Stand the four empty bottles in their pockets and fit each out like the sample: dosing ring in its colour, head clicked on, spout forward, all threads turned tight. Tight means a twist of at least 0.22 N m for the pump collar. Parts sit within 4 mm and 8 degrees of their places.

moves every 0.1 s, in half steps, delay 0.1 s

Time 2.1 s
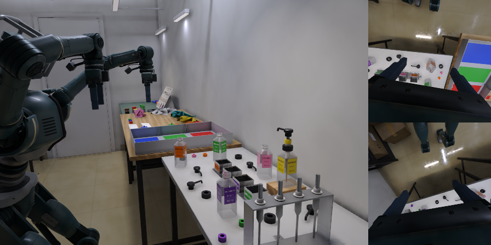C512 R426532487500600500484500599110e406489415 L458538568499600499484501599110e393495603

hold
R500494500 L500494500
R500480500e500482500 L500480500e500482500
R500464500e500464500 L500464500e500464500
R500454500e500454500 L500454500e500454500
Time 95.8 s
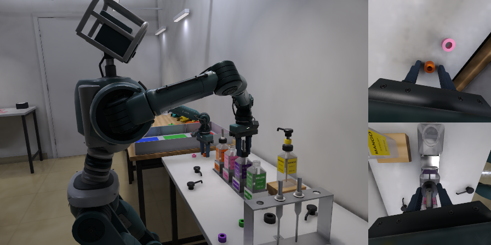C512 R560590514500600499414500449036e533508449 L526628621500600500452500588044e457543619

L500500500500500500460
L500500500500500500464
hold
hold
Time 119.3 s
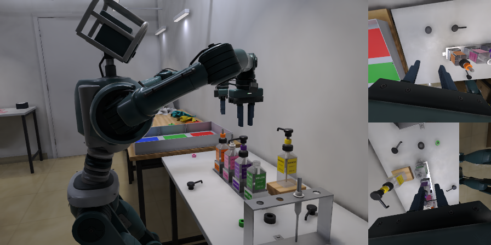C512 R556553482500600501405500469026e525498412 L550563603500600500493500400048e476515607

R504510375498498499500
R504512375
R506514376
R506518376
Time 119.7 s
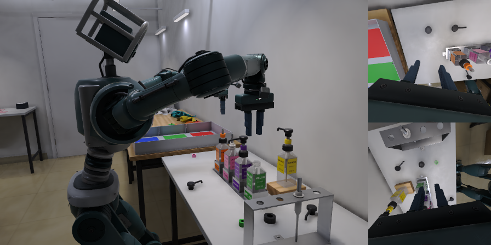C512 R557555455501600501405501468026e515504392 L550563602500600500493500400048e476515607

R505520377
R505524382
R504526397
R502528423499498502500
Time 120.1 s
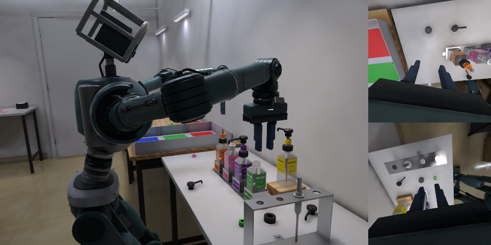C512 R558559430501600501405501468026e504514377 L550563602500600500493500400048e476515607

R502522456
R501512480
hold
hold
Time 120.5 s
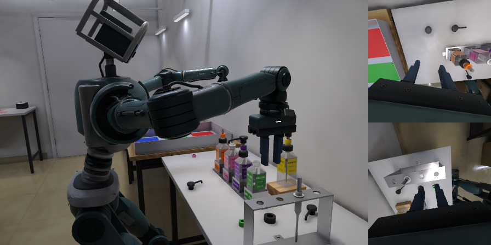C512 R559563418500600501406500467026e499519373 L550563602500600500493500400048e476515607

hold
B507500500
B521500500
B537500499
B546500499
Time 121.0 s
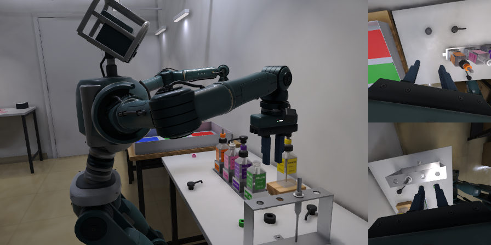C512 R561563419500600500406500467026e502519374 L553562603500600500493500400048e479515608

B546500499
B535500500
B518500500
hold
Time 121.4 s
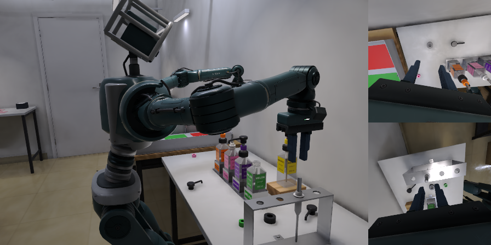C512 R580563424499600500406500467026e519519379 L572563608499600500493500400048e497515613

hold
hold
hold
hold
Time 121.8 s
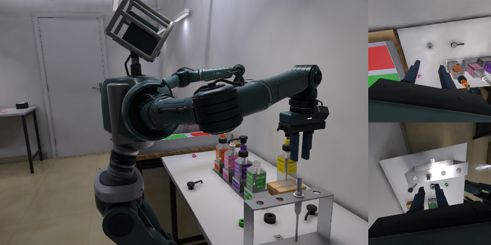C512 R580563424500600500406500467026e520519379 L572563608500600500493500400048e497515613

hold
R500514500500500500506 L500516500
R502530501 L500538500
R502536501 L500568500
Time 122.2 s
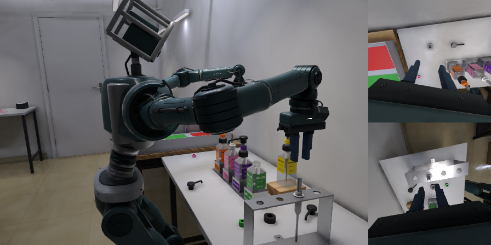C512 R580564425500600500406500467031e520519379 L572564608500600500493500400048e497515613

R500530500 L499590502500500500509
R500520500 L499606502
L500612500
L500616500
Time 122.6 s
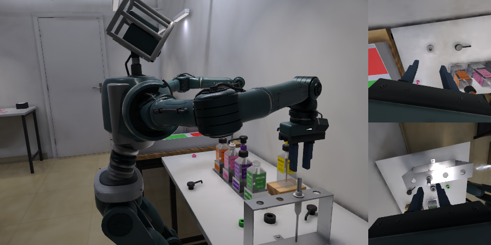C512 R580570425500600500406500467032e520520379 L572581609500600500493500400057e497523615

L500614500
L500610500
L500600500
L500574500
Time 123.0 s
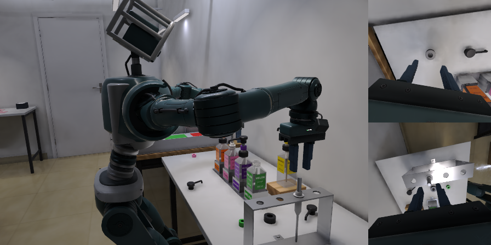C512 R580570425500600500406500467032e520520379 L572606609499600500493500400057e499534614

L500550500
L502526501
L500512500
hold
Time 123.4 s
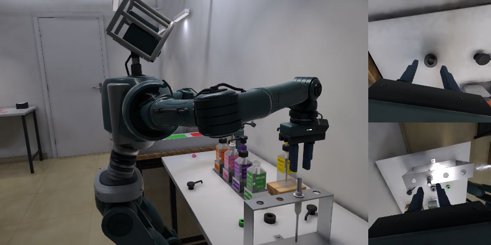C512 R580570425500600500406500467032e520520379 L572618609500600500494500400057e500540612

L500500500
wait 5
L498500499
hold
hold
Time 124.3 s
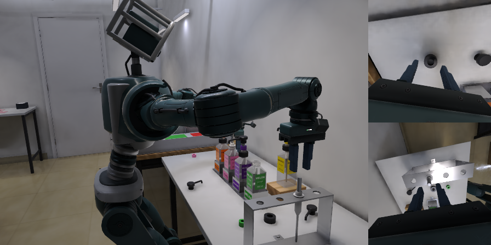C512 R580570425500600500406500467032e520520379 L572618609500600500493500400057e500540612

hold
R500518500 L500504500500492500500
R503536499 L499508497500484500500
R501550498 L499514497500476500500
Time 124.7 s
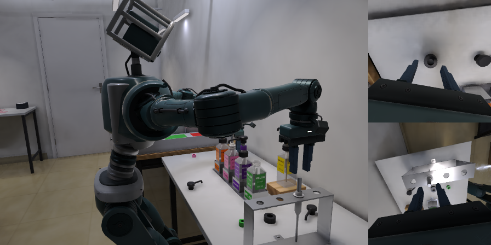C512 R580573425500600500406500467032e520521379 L571619609500600500497500400057e500540612

R500554500 L499518497500470500500
R500548500 L499524497500466500500
R502534501498500499468 L501526498500468500500
R502518501 L501528498500476500500
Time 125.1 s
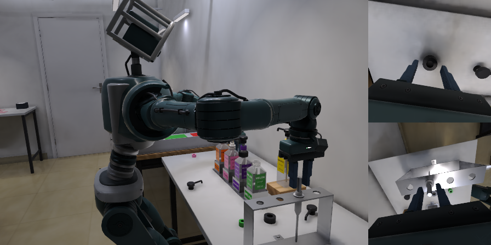C512 R581583425500600500406500467032e521523379 L571623608500600500520500402057e501542611

L500528500500486500500
L498520499501494498500
L500506500501498498500
L500500500
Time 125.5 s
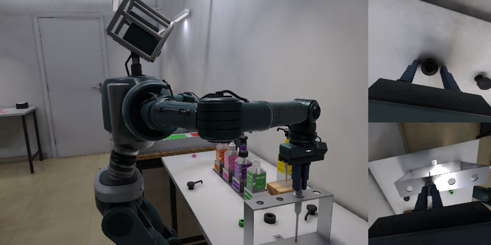C512 R581585425500600500406500467011e521523379 L571628608500600500529500404057e501545610

L500500500500500500460
L501500498500500500460
L500500500500500500460
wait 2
L500500500500500500460
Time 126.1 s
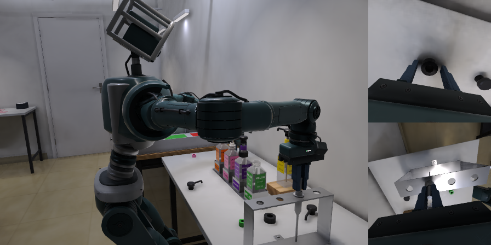C512 R581585425500600500406500467011e521523379 L571628608500600500529500404053e501545610

L500500500500500500460
L500500500500500500463
hold
hold
R498478499 L499478497500498500500e502480505
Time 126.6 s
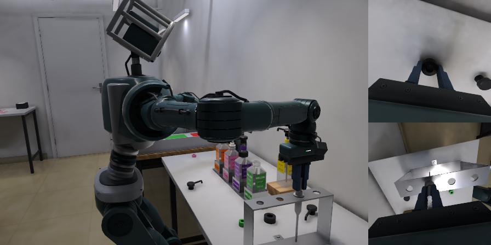C512 R581585425500600500406500467011e521523379 L571628608500600500529500404037e501545610

R498450499 L497452492500494500500
R500418500 L493426474500478500500
R500396500502500501500 L486414455500460500500
R499380502e506464510 L484406438500452500500
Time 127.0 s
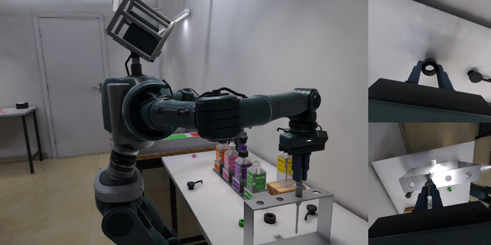C512 R581575424500600500406500467011e520522379 L571619605500600500536500407037e500539612

R497376501 L480408428499450502500
R496374507 L478412422497448501500
R496380518500498500500 L478416418498446499500
R490398551 L476420414500448500500
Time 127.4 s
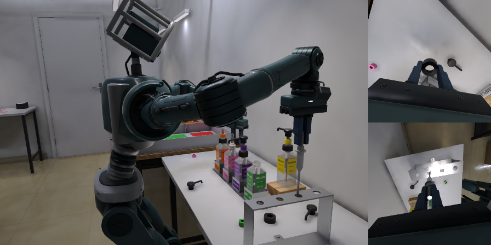C512 R580549425500600500406500467011e522514381 L567599591501600500567500426037e497529615

R484420586500498500500 L476422410499448502500
R480448608498498499500e535444551 L477426408497448501500
R477472618500496500500e533448554 L475430407498448499500
R476490624 L475432403500448500500
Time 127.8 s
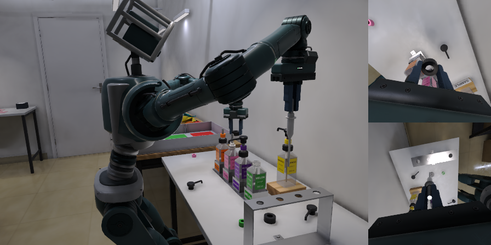C512 R577531441500600500406500466011e528503390 L561583572500600500590500456037e499520613

R476502624502498501500 L473436402499448502500e526454461
R478514625502498501500 L474444400497448501500
R477524623502496501500 L473456402498452499500
R477536614 L477482420498466499500
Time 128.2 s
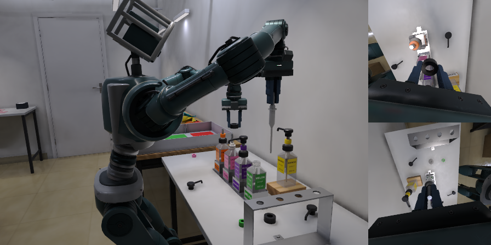C512 R572531467500600500407500464011e536495404 L556569551500600500600500493037e504511606

R480546599 L485508441500480500500
R489546566501498498500 L493528470
R496540536e512500521 L496538489
R498524513 L499540497
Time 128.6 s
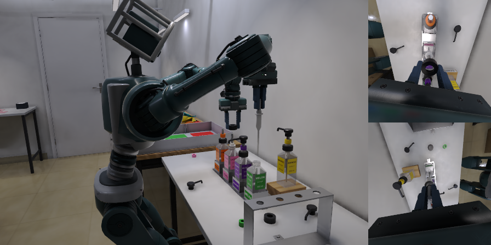C512 R568539487500600499408500462011e543493417 L552569539500600501600500510037e509509599

R500508504 L500534500498500499500
L502522501
hold
hold
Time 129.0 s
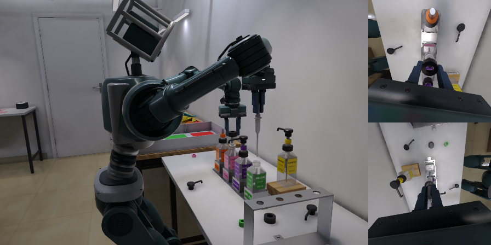C512 R567542489500600500408500462011e543493418 L552576538500600500600500510037e510512599

hold
hold
R498520499 L499522502
R496540498 L498542504
R499556497 L498546504
